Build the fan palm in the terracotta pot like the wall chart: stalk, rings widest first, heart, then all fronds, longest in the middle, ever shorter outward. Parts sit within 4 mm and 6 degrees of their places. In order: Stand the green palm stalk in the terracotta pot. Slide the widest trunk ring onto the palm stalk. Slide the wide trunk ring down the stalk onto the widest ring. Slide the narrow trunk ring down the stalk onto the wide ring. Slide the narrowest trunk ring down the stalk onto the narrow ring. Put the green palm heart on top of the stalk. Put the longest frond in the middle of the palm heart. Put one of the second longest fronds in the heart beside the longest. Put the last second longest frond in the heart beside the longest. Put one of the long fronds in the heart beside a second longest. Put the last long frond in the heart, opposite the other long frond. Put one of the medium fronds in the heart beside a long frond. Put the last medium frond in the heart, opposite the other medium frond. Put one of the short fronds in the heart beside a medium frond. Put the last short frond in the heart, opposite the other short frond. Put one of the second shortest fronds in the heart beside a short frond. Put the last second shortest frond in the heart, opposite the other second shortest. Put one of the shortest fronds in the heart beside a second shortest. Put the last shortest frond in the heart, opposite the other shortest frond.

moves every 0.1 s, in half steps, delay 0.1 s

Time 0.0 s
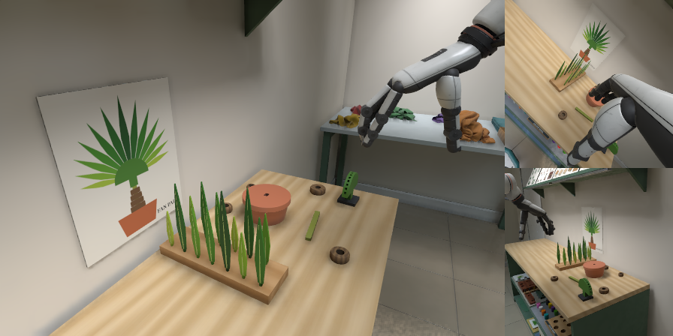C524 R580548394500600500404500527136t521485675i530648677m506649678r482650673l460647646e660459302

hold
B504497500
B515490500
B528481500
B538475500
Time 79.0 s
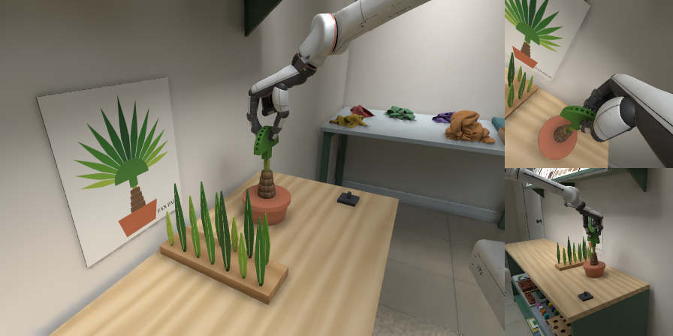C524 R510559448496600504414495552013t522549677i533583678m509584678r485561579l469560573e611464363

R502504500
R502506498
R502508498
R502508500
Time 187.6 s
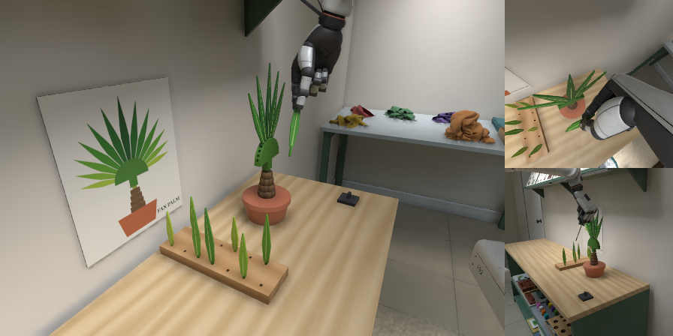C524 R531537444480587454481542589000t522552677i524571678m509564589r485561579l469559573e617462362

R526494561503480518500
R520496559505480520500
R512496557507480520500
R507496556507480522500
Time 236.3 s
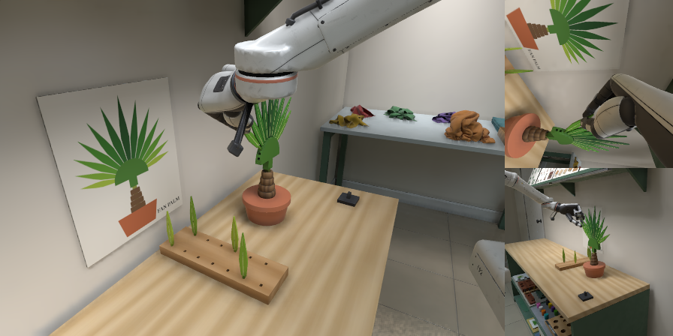C524 R493546419529562572415482550000t522556676i524575678m510564589r485561579l469559572e598465344

R504506506
R504506506
R504506504
R504506504
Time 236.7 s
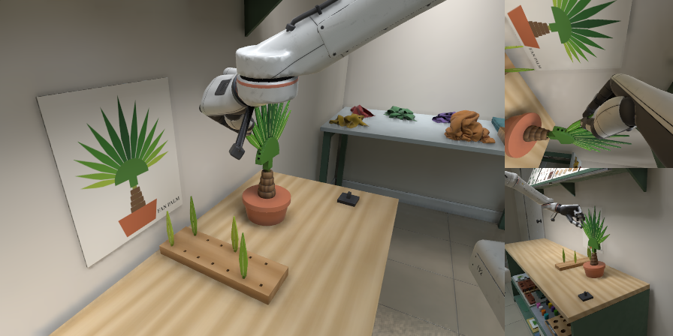C524 R494548420529562572415482550000t522556676i524575678m510564589r485561579l469559572e597466344

R504506506
R506506506
R506506504
R504502502
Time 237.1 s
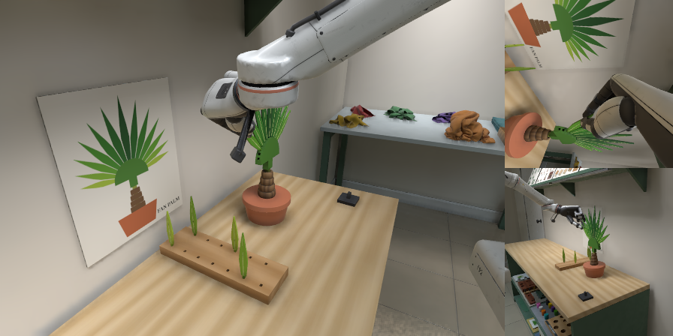C524 R494549421530562572415482550000t522556676i524575678m510564589r485561579l469559572e597466345

hold
hold
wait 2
R502500502
R504502504
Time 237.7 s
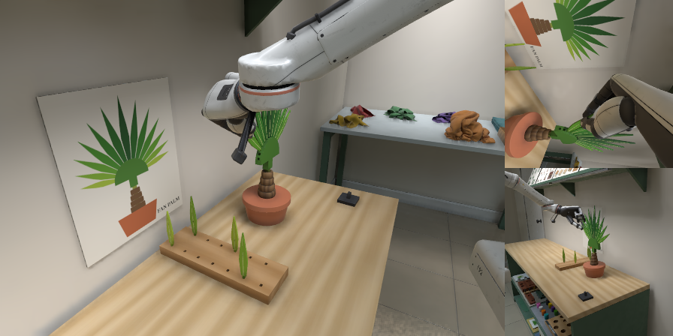C524 R495550421529562573415482550000t522556676i524575678m510564589r485561579l469559572e597466345

R504502506
R504500504
R504500502
hold
hold
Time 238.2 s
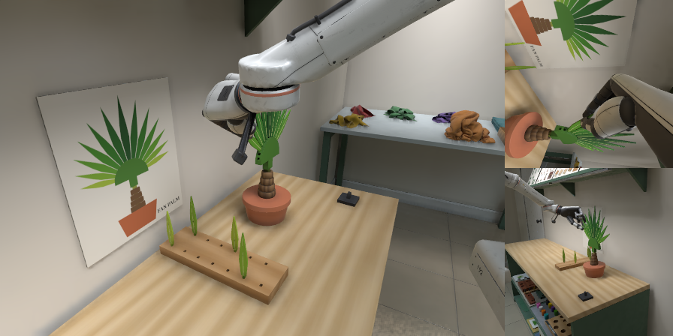C524 R495551422529562573415482550000t522556676i524575678m510564589r485561579l469559572e597466345

R502502498502500498500t507515495
R500506494504500498500
R498508492504500498500
R497506490506500498500
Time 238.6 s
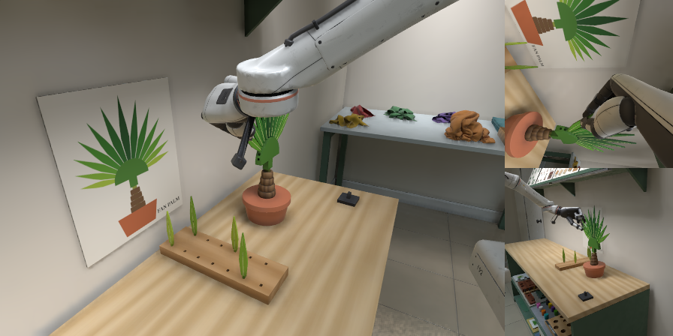C524 R494551421530561574415482550000t522556676i524575678m510564589r485561579l469559572e596467345

R497506490506500498500
R498504492504500498500
R502500498
R504496504498500500500
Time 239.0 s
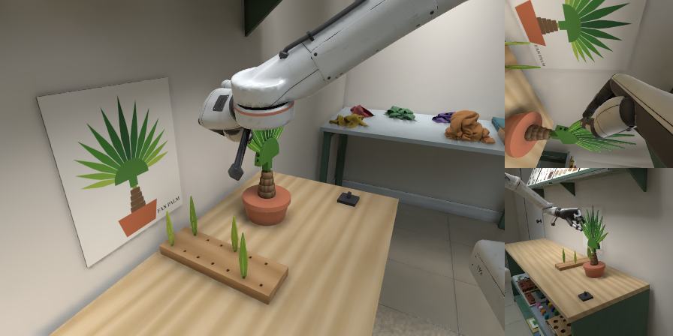C524 R493553419531557576415482549000t522556676i524575678m510564589r485561579l469559572e593468344

hold
hold
R502498500500500502500
hold
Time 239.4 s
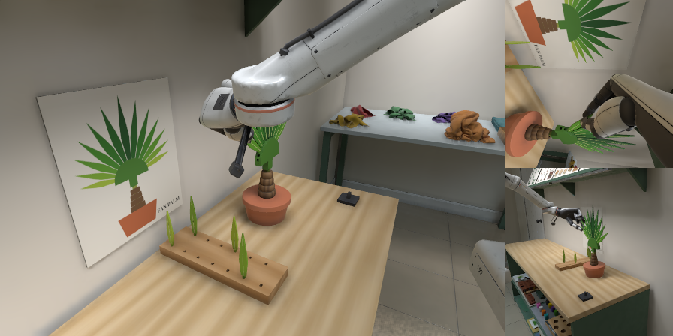C524 R494552419531558575415482549000t522556676i524575678m510564589r485561579l469559572e594468344

hold
hold
hold
Rt505512496i502487495
Rt502504499i501496499
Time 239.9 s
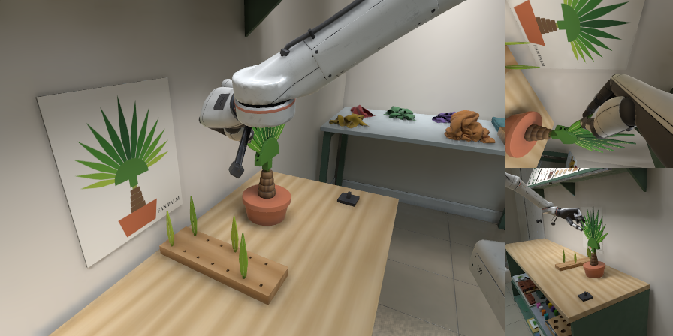C524 R494552419531558575415482549000t522556676i524575678m510564589r485561579l469559572e594467344

Rt500499500i500501500
Rt500499500i500501500
Rt500498500i499502500
Rt501498500i500502500
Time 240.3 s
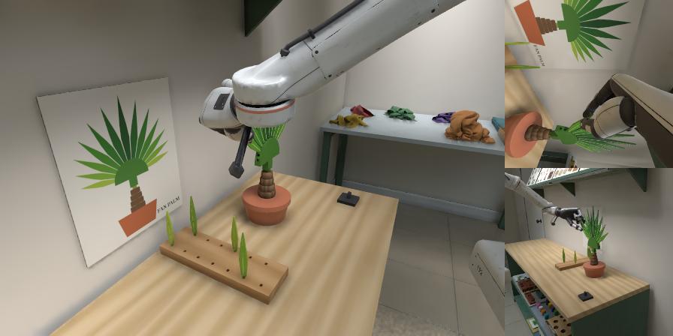C524 R494552419531558575415482549000t521554676i524577679m510564589r485561579l469559572e594467344

Rt500495500i499506500m500499502r500499502l500499502
Rm500500503
Rt500498500m499499507r500497508l501497507
Rm499498511r500498506l501499504
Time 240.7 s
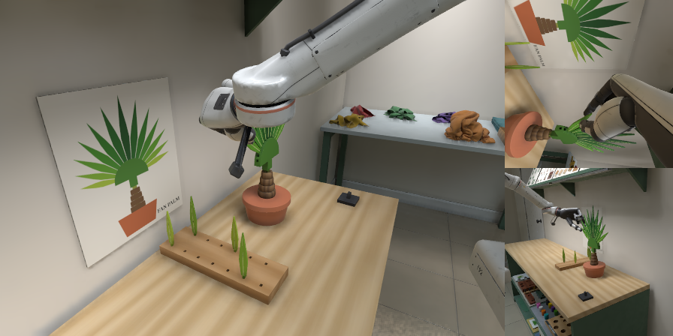C524 R494552419531558575415482549003t522549676i523582679m510564591r485560582l468558574e594467344

R502496498t500499500i499502499l502497505
R495478488m500502505r500500503l502498504
R489458479m500500503
R484452473498502502500m500500503r500500503l501500503
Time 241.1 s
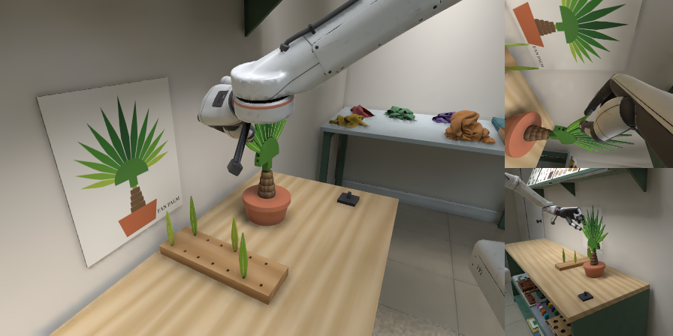C524 R493549418531558575415481549004t522548676i522584678m509563602r486558589l470554581e594467344

R486462475496506506500m500499503r500500503
R485478481495514514500r500500503l500501502
R485496487493520522500r500500503
R483508491494524526500l500501501
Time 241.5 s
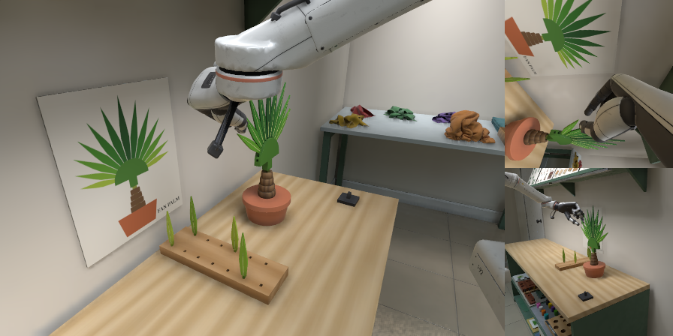C524 R489543412531563571421477556004t522548676i522585678m509562605r486558592l470555584e594467342

R484510493492524527500
R482514493492524527500
R482516497492526527500
R482520499494526526500
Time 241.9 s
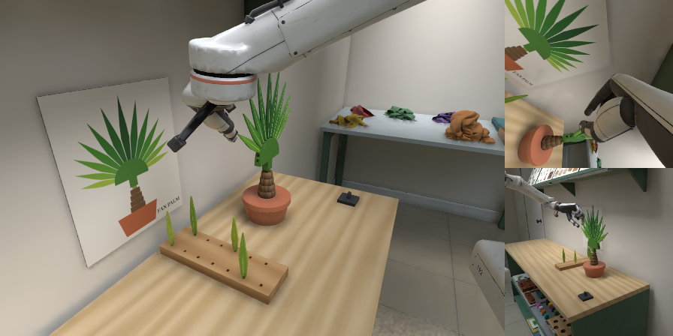C524 R484547410529574560439466571004t522548676i522585678m509562605r486558594l470556584e587471342

R482522501494526524500
R482524501494524524500
R482524503494524526500
R484526505494526526500
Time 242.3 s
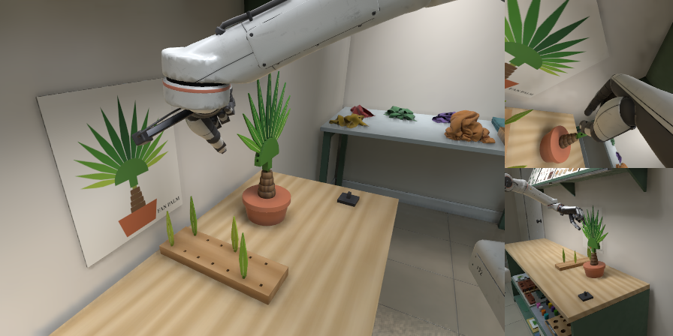C524 R480553410525583550461461583004t522548676i522585678m509562605r486558594l470556584e579477343

R482526507494526526500
R482528507494526524500
R484530507494526524500
R484530507494526526500
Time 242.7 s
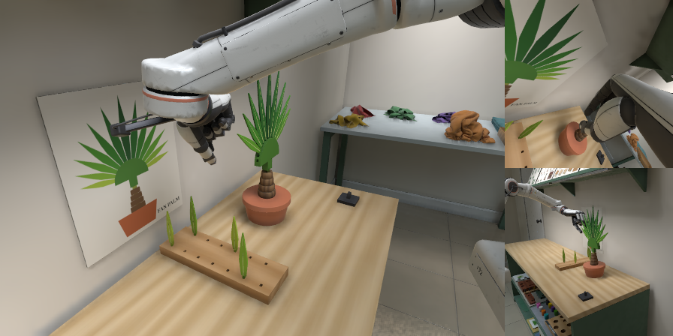C524 R475559410517589541487461591004t522548676i522585678m509562605r486558594l470556584e572483344

R484530507494526526500
R485530509494526526500
R485532509494526524500
R487532509494526524500
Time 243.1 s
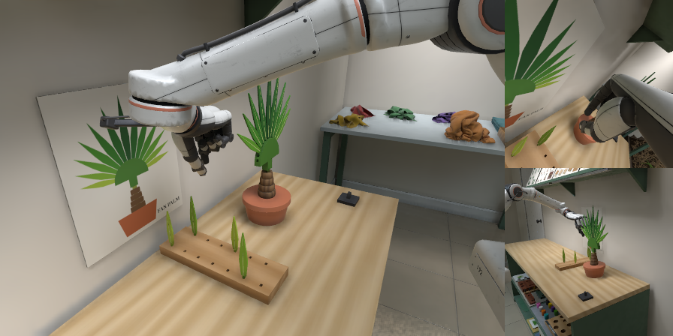C524 R470567411507594534513465593004t522548676i522585678m509562605r486558594l470556584e566490346

R487532509496526524500
R487532509496528524500
R487532509494528524500
R487532511494526524500
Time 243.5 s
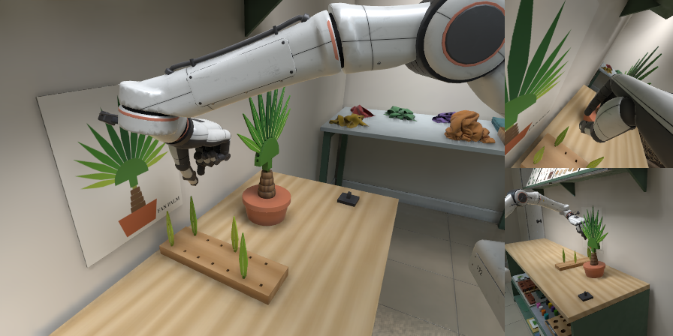C524 R466574413496595530538474589004t522548676i522585678m509562605r486558594l470556584e561498348

R487532511494526524500
R489532509495526522500
R490528507495524520500
R492520506495518516500
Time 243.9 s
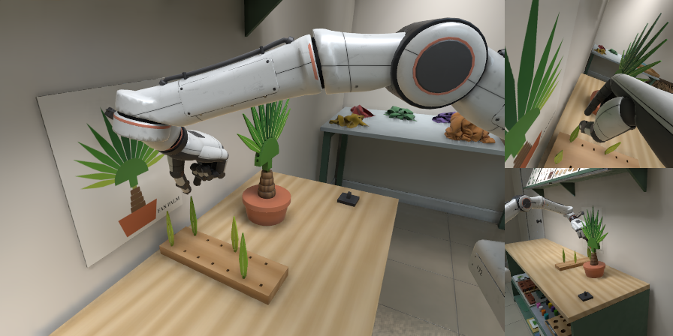C524 R462582414485595528559486579004t522548676i522585678m509562605r486558594l470556584e556506351

R496512504497510512500
R500506502498504506500
hold
R502498500500500500500
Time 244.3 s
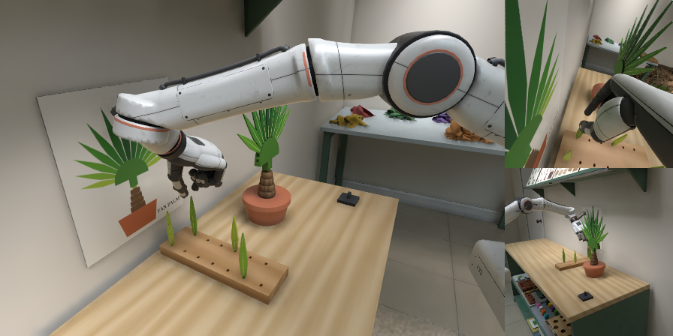C524 R460584415480594527566493575004t522548676i522585678m509562605r486558594l470556584e555509352

R502498500
R502500500
R502516500
R504536500
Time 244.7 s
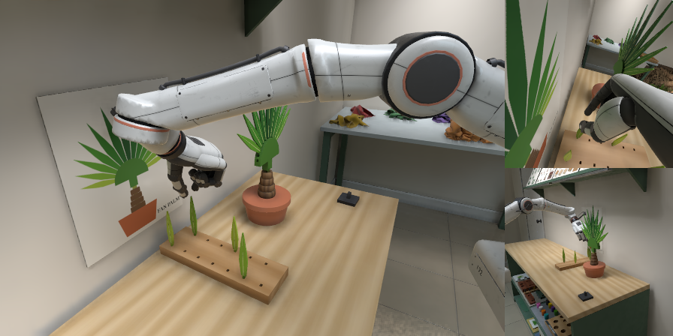C524 R460585415480594527566493575004t522548676i522585678m509562605r486558594l470556584e555510352

R504550498
R504552498t500501500i500499500
R504542500t500504500i501497500
R502528500
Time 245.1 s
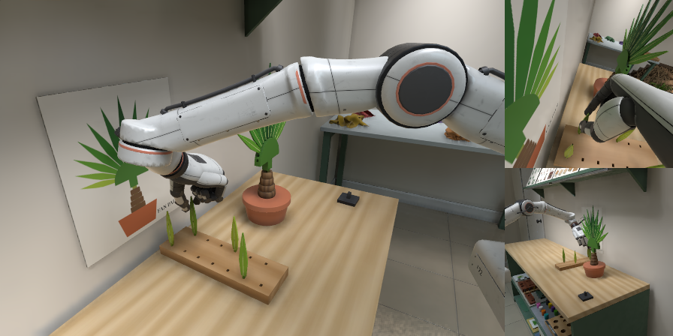C524 R461596415480594527566492575003t522549676i522584678m509562605r486558594l470556584e554513352

R502512500t500503500i500497500
Rt500503500i500497500
Rt500503500i500497500
R504498500t499503500i500496500
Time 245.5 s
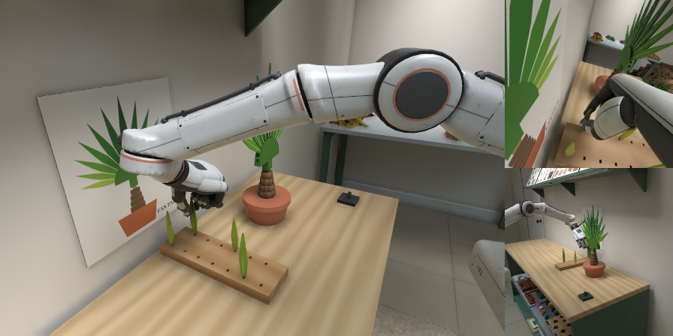C524 R460599415480594527566492575000t522553676i523581678m509562605r486558594l470556584e553514353

Rt499503500i500496500
Rt499503500i500496500
Rt500502499i500498499
Rt501508497i501492497m500500497r500500497l500500498
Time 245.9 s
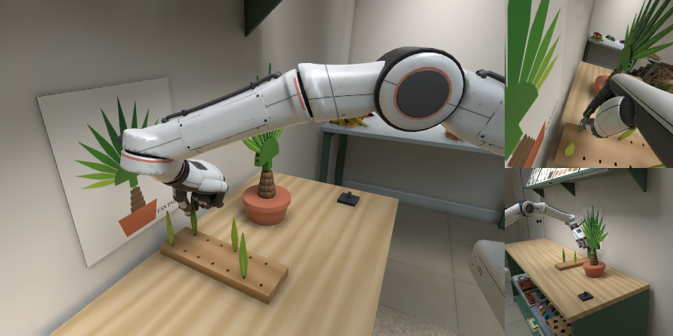C524 R461598415480594527566492575000t521555677i523578678m509562605r486558594l470556584e553514353

Rt502515494i503486494m500500495r500500496l501500496
Rt502516494i503485494r500500496l501501496
Ri503485494m500500496r500500496l501501496
Rm500500496r500500496l501501496
Rm500500496r500501496
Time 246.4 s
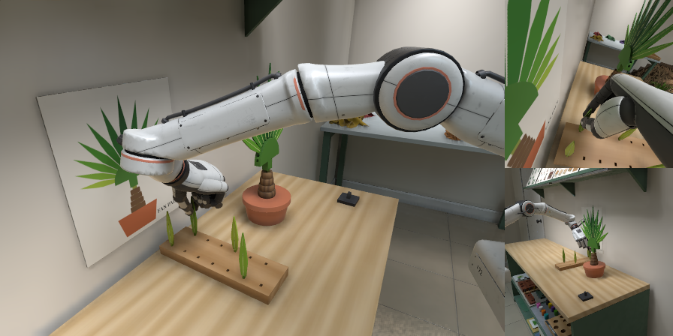C524 R461599415480594527566492575000t522557675i524577677m509562600r486558589l470556580e553514353

Rm500500496r500501496l500501497
R502494502m500500496r500501496l500501497
R502476502m500500496r500501496l500501497
R502458502m500500496r500501496l500501497
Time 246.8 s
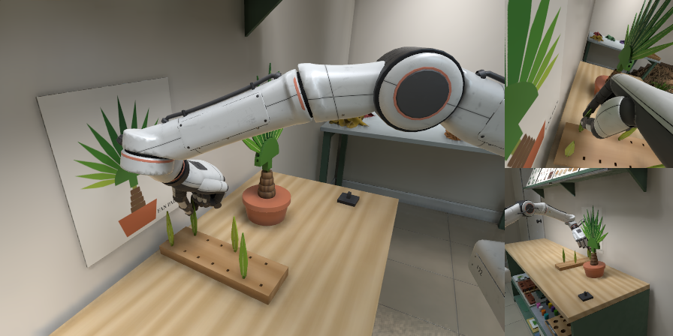C524 R461599415480594527566492575000t522557675i524576677m509563595r486558585l470557576e553514353

R502454506496490498500
R503458516490476497500m500501497r499502498l500501499
R504458526486470497500
R506458530484468497500
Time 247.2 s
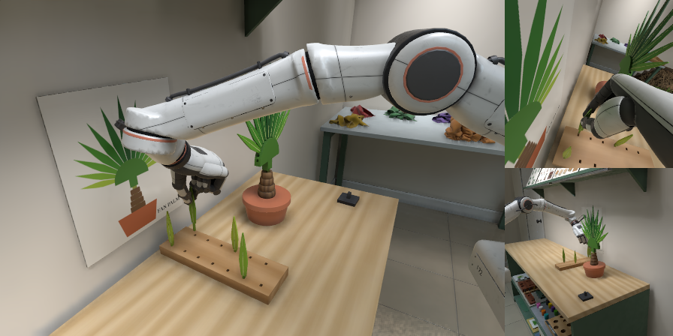C524 R460591416480595524561493579000t522557675i524576677m509563591r486559580l469559573e556507354

R508456536484466499500
R511454543482466499500
R517452549480468501500
R521454553480472503500
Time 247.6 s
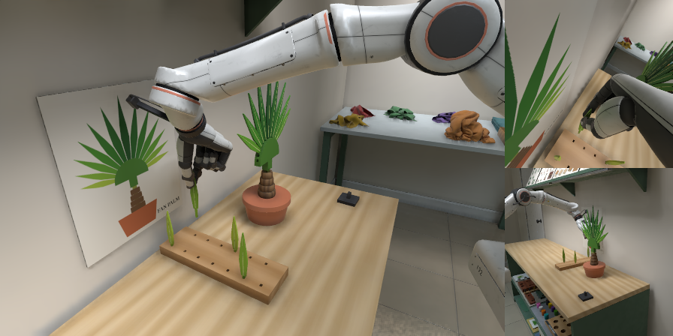C524 R461581423479598504537504593000t522557675i524576677m509564589r485560580l469559572e564496359

R526456557480476505500
R528460558480478505500
R530464560480480507500
R530464560481482509500
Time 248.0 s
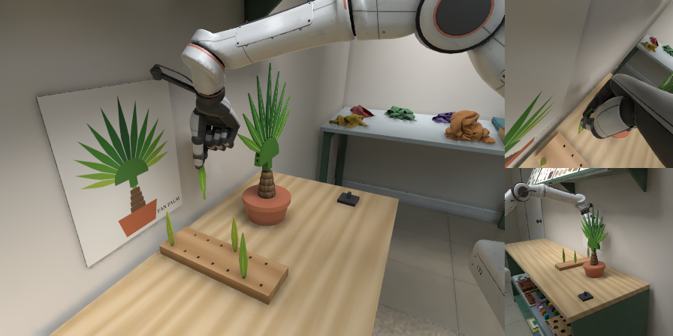C524 R466572434478596485518519597000t522557675i524576677m509564589r485560580l469559572e572491367

R534468560481484509500
R534472562483484511500
R536476562483484513500
R538478562483484515500t503514495r500501499
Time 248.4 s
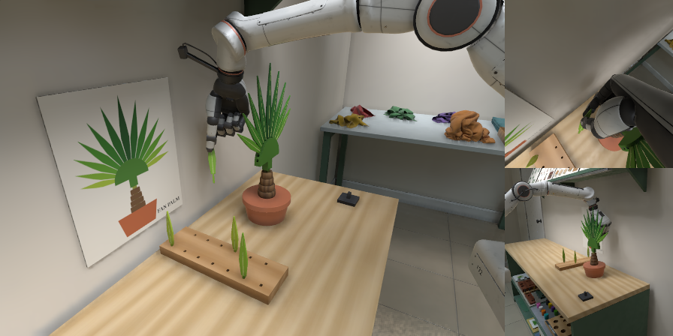C524 R472566446475592469504533594000t522557675i524576677m509564589r485560580l469559572e577491377

R540482564483486517500
R544486563483486519500
R548488561483484521500
R554490561483484523500
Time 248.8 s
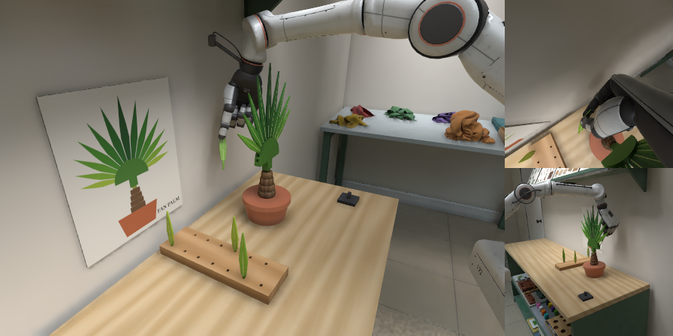C524 R479561459470584454488545589000t522557676i524576677m509564589r486561579l469559572e583494388

R556494559486486527500
R560498554486486529500
R563500552486486531500
R565504550486488533500
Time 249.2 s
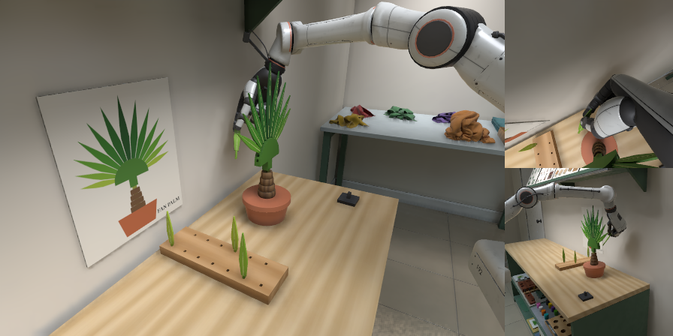C524 R490559472462571441469550581000t522557676i524576677m509564589r486561579l469559572e590500400

R569504544486488535500
R570506538488488535500
R570506532490490537500
R568506526490492537500
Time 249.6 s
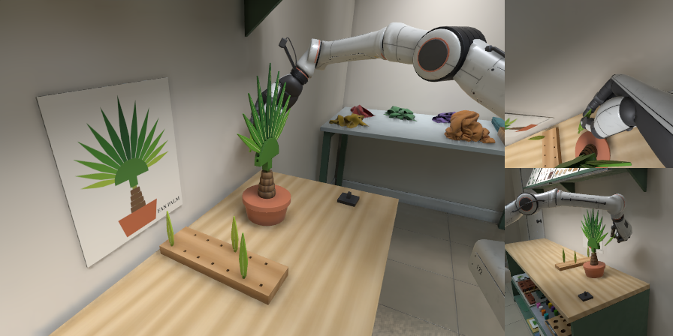C524 R504560482453555431448547572000t522557676i524576677m509564589r486561579l469559572e600507410

R567504520490492537500
R567502514490492537500
R566502506490492539500
R564500500492494539500
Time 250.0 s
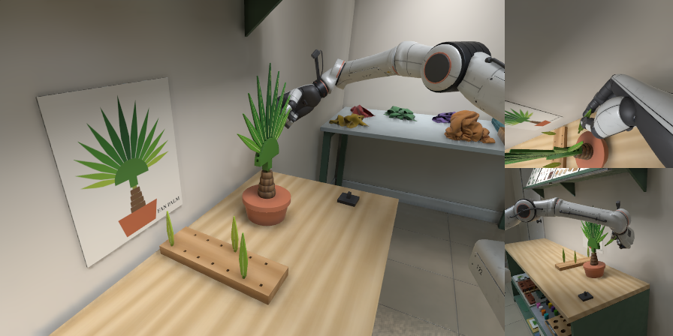C524 R518559487446537425433535565000t522557676i524576677m509564589r486561579l469559572e610514417

R558498498492494537500
R550496495492494535500
R531502488494496526500
R513506479495498516500
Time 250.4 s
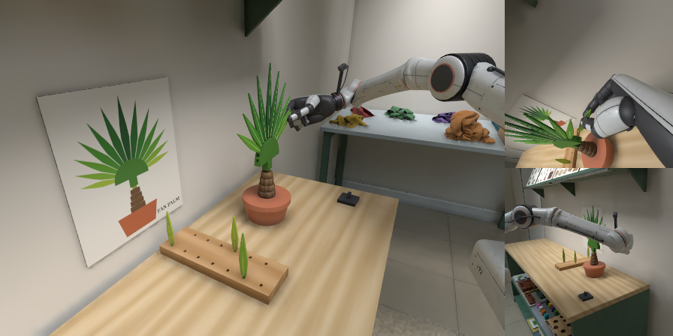C524 R530558488441518421423517561000t522557676i524576677m509564589r486561579l469559572e617520421

R498506474
R493508476
R493506484
hold
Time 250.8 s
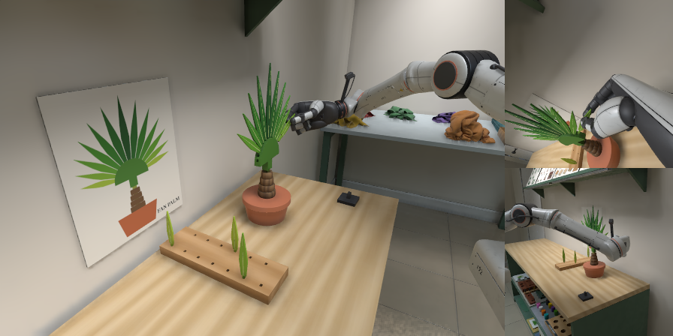C524 R531560484440512421422513561000t522557676i524576677m509564589r486561579l469559572e617517420

hold
hold
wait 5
R500496494
hold
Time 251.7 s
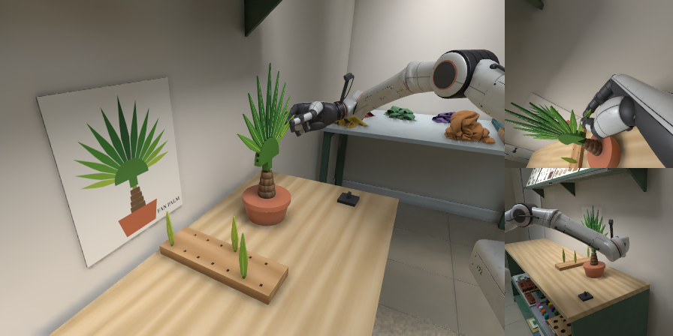C524 R531560484441512420421513560000t522557676i524576677m509564589r486561579l469559572e617517420

hold
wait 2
R498500496
R496502494
R496502492
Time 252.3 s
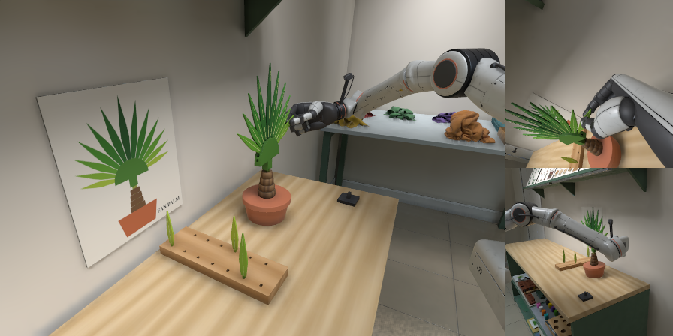C524 R530560483441512420421513560000t522557676i524576677m509564589r486561579l469559572e617517420

R498500492
R498500492
R498502492
R498502492
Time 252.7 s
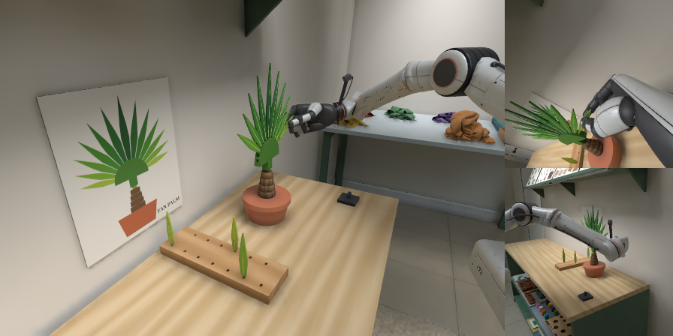C524 R529561482441511420421513560000t522557676i524576677m509564589r486561579l469559572e616516420

R497500490
R497500490
R497502488
R495502488
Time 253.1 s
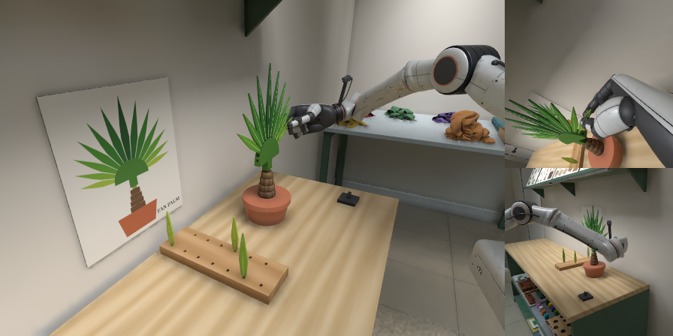C524 R529561481441511420421513560000t522557676i524576677m509564589r486561579l469559572e616515419

R495502488t504515495
R495502490
R495502490
R495502488
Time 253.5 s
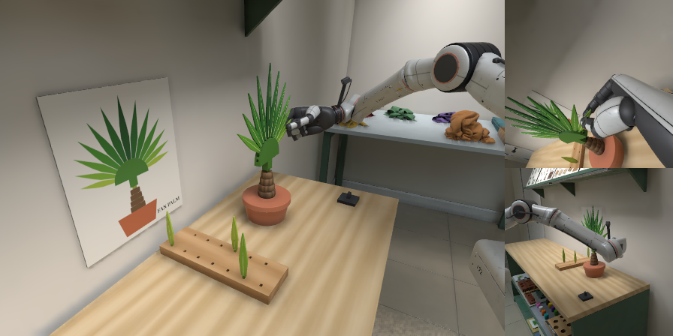C524 R527562479441511420421513560000t523557676i524576677m509564589r486561579l469559572e615514418

R497502488
hold
R500498496
hold
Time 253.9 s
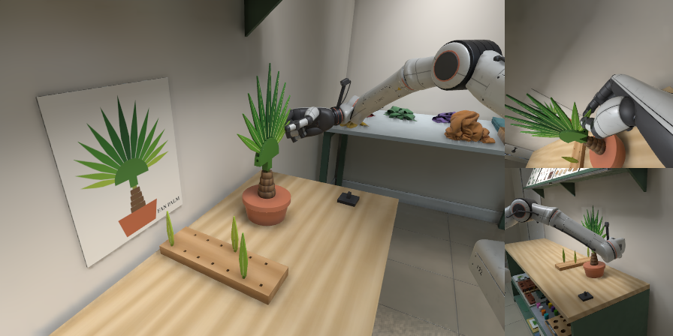C524 R526563477441512420421513560000t523557676i524576677m509564589r486561579l469559572e615512418

hold
R502498498
Rt502511497i501489496
Rt501504499i500496499
Rt500499500i500501500
Rt500499500i500501500
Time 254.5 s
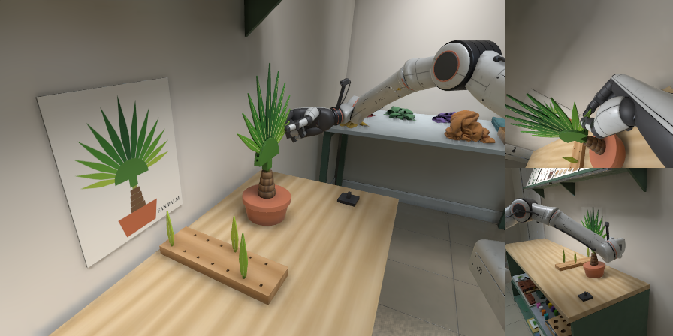C524 R526563477441512420421513560000t522556676i524577678m509564589r486561579l469559572e615513418

Rt500498500i500502500
Rt501498500i500502500
Ri500502500
Rt500498500m500500501r500500501l500500501
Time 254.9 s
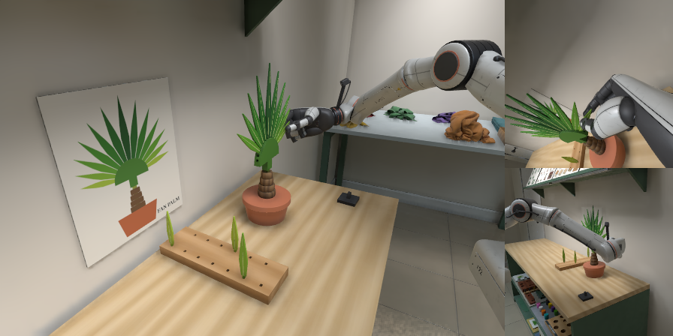C524 R526563477441512420421513560000t522554676i524579678m509564589r486561579l469559572e615513418

Rt499498500i499502500m500500503r500499502l500500504
Rt499497500i499503500m500498510r500497508l501497507
R502494500t499496500i499504500m500499506r500498505l501498505
R511480515i499503500m500499510r500496506l502496505
